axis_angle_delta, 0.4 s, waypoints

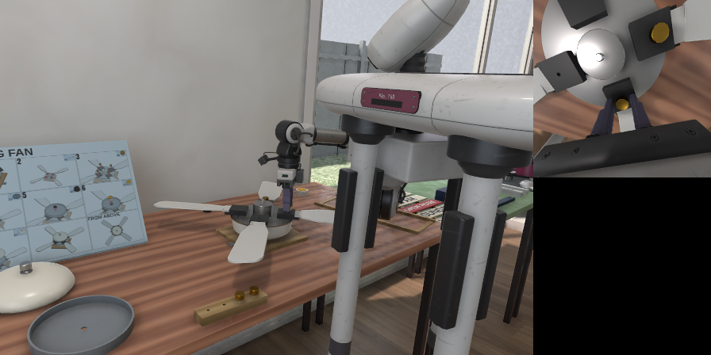R 497 114 108, -1 -3 -100, 80 -60 1, 28. Base. Camera -510 637 490, 88 -39 -25, -40 -92 4

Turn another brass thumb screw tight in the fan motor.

position: -0.1 0.0 0.0; rotation: 0.00 0.00 -1.00 19.5; gripper: 1.1
base: 0.0 0.0 0.0
